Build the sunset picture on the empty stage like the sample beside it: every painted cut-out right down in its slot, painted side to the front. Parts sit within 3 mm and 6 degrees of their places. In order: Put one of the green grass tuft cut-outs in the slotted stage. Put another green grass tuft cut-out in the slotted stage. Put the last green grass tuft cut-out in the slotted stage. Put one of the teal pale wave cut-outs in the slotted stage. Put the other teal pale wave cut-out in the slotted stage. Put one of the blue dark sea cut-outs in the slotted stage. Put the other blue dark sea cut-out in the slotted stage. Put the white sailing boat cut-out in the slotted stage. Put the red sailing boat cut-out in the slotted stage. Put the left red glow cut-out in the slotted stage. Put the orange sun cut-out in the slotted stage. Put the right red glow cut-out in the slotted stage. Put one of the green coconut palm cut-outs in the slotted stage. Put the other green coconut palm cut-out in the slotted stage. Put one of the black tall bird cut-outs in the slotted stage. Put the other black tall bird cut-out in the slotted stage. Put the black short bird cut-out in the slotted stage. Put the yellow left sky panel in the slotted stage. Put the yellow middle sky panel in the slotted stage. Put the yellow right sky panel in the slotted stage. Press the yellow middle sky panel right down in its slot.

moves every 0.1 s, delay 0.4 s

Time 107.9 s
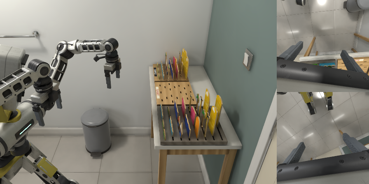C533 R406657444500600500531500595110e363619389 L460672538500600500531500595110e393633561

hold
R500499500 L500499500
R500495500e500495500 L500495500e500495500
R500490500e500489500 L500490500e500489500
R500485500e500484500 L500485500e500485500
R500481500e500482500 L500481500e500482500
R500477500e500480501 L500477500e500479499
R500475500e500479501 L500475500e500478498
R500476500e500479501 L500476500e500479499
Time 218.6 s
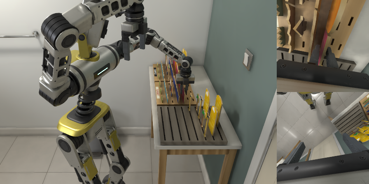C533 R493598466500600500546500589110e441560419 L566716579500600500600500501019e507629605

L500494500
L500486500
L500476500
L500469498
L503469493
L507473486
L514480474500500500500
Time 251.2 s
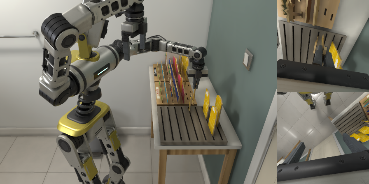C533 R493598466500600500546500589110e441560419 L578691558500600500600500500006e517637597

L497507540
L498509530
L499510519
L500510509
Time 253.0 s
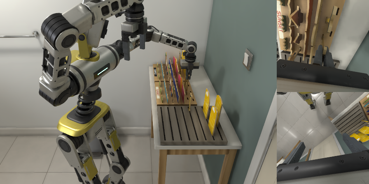C533 R493598466500600500546500589110e441560419 L574699596500600500600500501006e505625606

L500504500
L500502500500499500510
L500500500500499500506
hold
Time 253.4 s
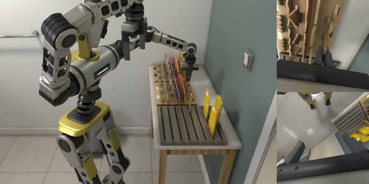C533 R493598466500600500546500589110e441560419 L574701596500600500600500501006e506626606

hold
hold
hold
hold
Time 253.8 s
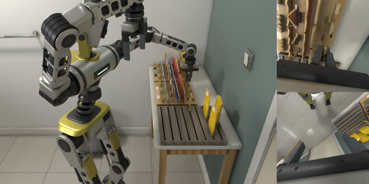C533 R493598466500600500546500589110e441560419 L574702596500600500600500501012e506626606

hold
L500493500500500500507
L500484498
L500474494
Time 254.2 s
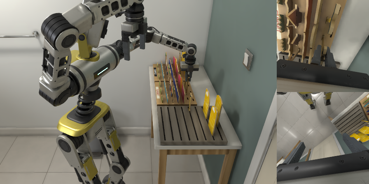C533 R493598466500600500546500589110e441560419 L574702596500600500600500501012e506626606

L500469488
L500475477
L499486466
L499497454
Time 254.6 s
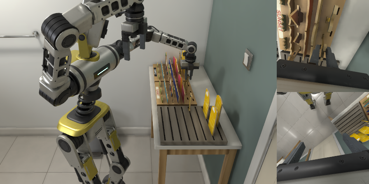C533 R493598466500600500546500589110e441560419 L574698595500600500600500501019e506625606

L499505448
L498508445
L496508446
L494509451
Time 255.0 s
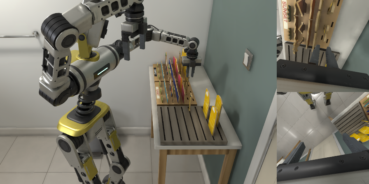C533 R493598466500600500546500589110e441560419 L575689583500600500600500502019e506625606

L494509459
L496511473e509510490
L498513485e505506494
L499508494e502502498
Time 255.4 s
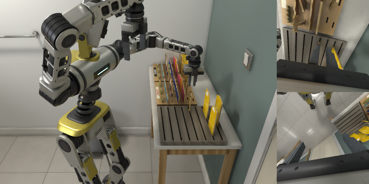C533 R493598466500600500546500589110e441560419 L574692560500600500600500501019e513634601

hold
hold
hold
L500506500500501500500
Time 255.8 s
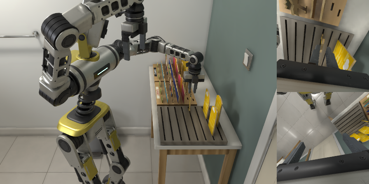C533 R493598466500600500546500589110e441560419 L573696549500600500600500502019e517639596

L499514500
L499522500
L500527500
L500523500
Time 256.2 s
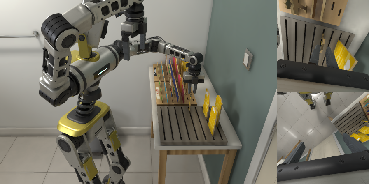C533 R493598466500600500546500589110e441560419 L572697549500600500600500501019e517639596

L500514501
L500506500
hold
hold
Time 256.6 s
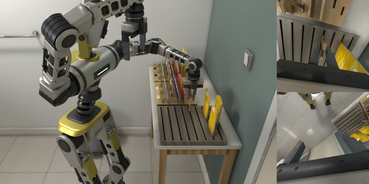C533 R493598466500600500546500589110e441560419 L572707549500600500600500501019e517641595

L500500500500500500481
hold
hold
hold
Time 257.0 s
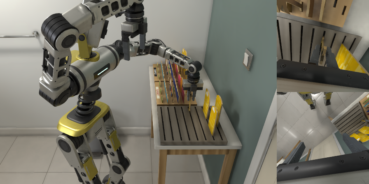C533 R493598466500600500546500589110e441560419 L572709549500600500600500501019e517643595

L500499500
L500494500
L500488501
L500482501
L501478503
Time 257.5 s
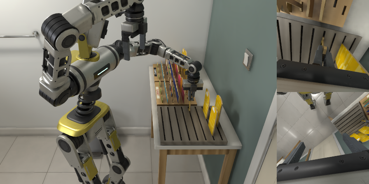C533 R493598466500600500546500589110e441560419 L572709549500600500600500501006e517643595

L502480512
L502485522
L503492534
L505498543
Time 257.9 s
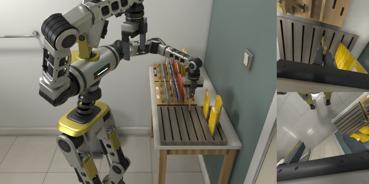C533 R493598466500600500546500589110e441560419 L572703550500600500600500501006e517641596

L505503546
L505506544
L504508536
L503510526
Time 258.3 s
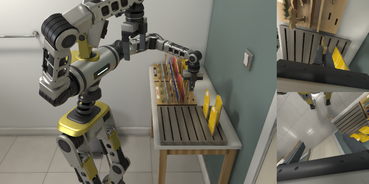C533 R493598466500600500546500589110e441560419 L573698561500600500600500501006e514636600

L501511515
L501510508
L500506504
hold
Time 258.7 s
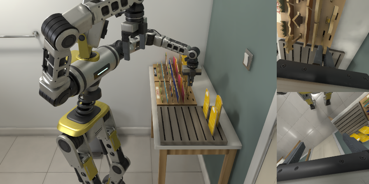C533 R493598466500600500546500589110e441560419 L575700578500600500600500501006e509630604

hold
hold
L500501499
L500502499
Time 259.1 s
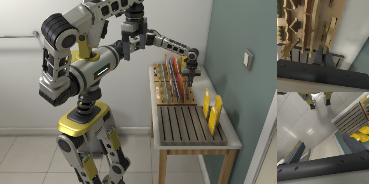C533 R493598466500600500546500589110e441560419 L575704582500600500600500501006e509630604

L500504499
L500505499
L500505500
L500505500
L500507500
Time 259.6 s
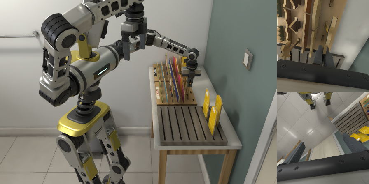C533 R493598466500600500546500589110e441560419 L575705581500600500600500501006e509630604

L500506500
L500506500
L500505500
L500503500
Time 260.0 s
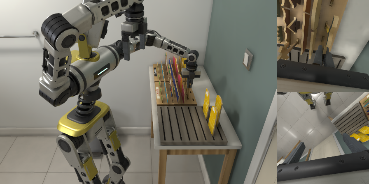C533 R493598466500600500546500589110e441560419 L575707581500600500600500501006e509631603

L500501500499500500510
L500501500500500500506
hold
hold
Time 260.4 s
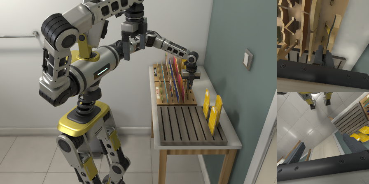C533 R493598466500600500546500589110e441560419 L575709581500600500600500501006e509632603

hold
hold
hold
hold
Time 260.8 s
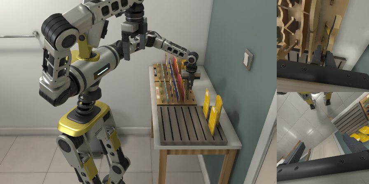C533 R493598466500600500546500589110e441560419 L575709581500600500600500501012e510632603

hold
hold
hold
hold
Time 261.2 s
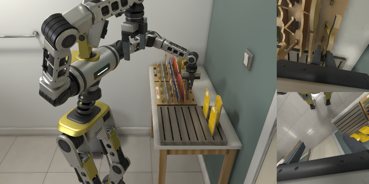C533 R493598466500600500546500589110e441560419 L575709581500600500600500501012e510632603

hold
L500493500500500500507
L500484499
L501472497
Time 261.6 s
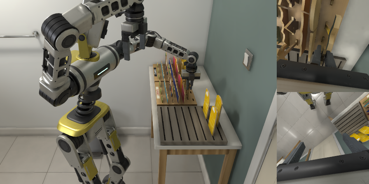C533 R493598466500600500546500589110e441560419 L575709581500600500600500501012e510632603

L502465493
L504467482
L507474470
L510482458
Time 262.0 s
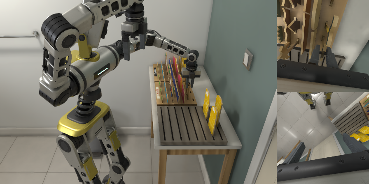C533 R493598466500600500546500589110e441560419 L575705581500600500600500501019e509631604

L511487450
L512489446e527521471
L512489446e528516467
L512489447
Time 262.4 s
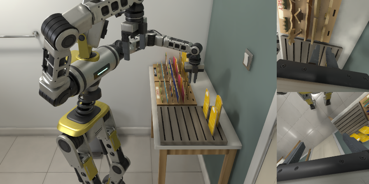C533 R493598466500600500546500589110e441560419 L577692572500600500600500501019e511631602

L512490447
L512493447
L512496446
L512497446499500500500
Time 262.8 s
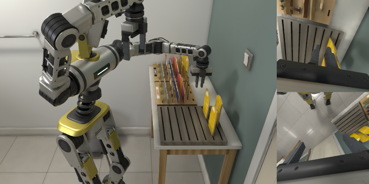C533 R493598466500600500546500589110e441560419 L583686549500600500600500501019e522640591

L512498447
L511500451
L509502458
L506506472
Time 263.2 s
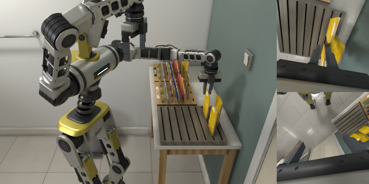C533 R493598466500600500546500589110e441560419 L589683525500600500600500501019e533644573

L503509485
L502507495
L501503499500500500500
L500501500
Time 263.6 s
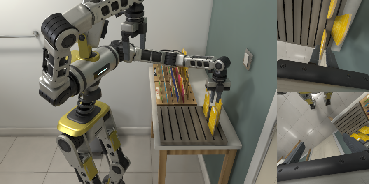C533 R493598466500600500546500589110e441560419 L593684506499600500600501501019e540644553

hold
L500501500
L500506500
L500512500
L500520500
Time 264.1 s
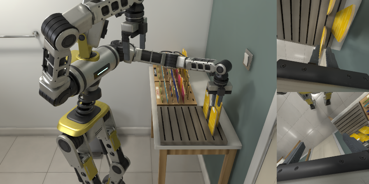C533 R493598466500600500546500589110e441560419 L594686503500600500600500501019e540645549

L500525500
L500522501
L500514501
L500506500
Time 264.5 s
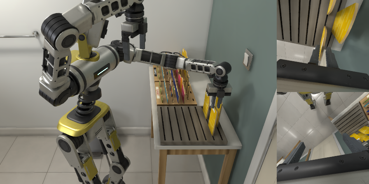C533 R493598466500600500546500589110e441560419 L594690503500600500600500501019e540646549

hold
L500500500
L500500500500499500481
hold
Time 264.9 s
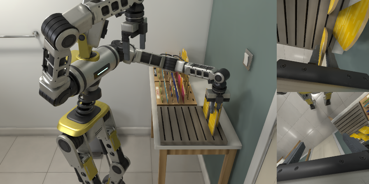C533 R493598466500600500546500589110e441560419 L594698504500600500600500501019e539649549

hold
hold
L500499500
L500493500500501500500
L500486500
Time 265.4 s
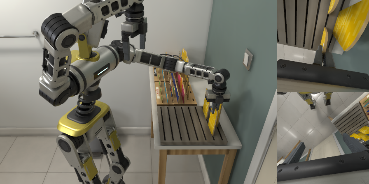C533 R493598466500600500546500589110e441560419 L594698504500600500600500502005e539649549

L499478501
L498474504
L494478513
L489485524e497496529
L484493537
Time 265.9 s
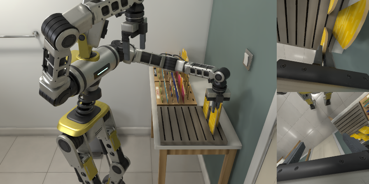C533 R493598466500600500546500589110e441560419 L594695503500600500600500501005e539648549

L482498547
L487501552
L494501554
L498501554
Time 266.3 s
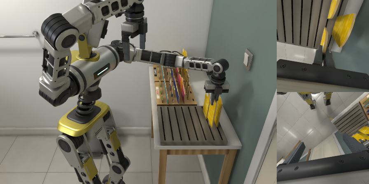C533 R493598466500600500546500589110e441560419 L591686509500600500600500501005e539646556

L500501555
L501501555
L501501555
L501501555
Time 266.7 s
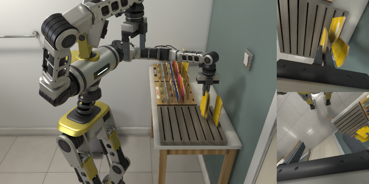C533 R493598466500600500546500589110e441560419 L585686531500600500600500501005e531645576

L501501555
L500501555
L500501555
L500501555
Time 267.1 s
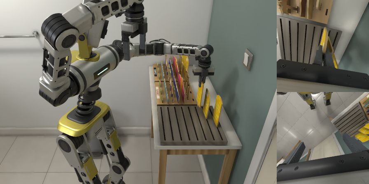C533 R493598466500600500546500589110e441560419 L585686554500600500600500501005e523641590

L499501555
L499501555
L499501555
L499502553
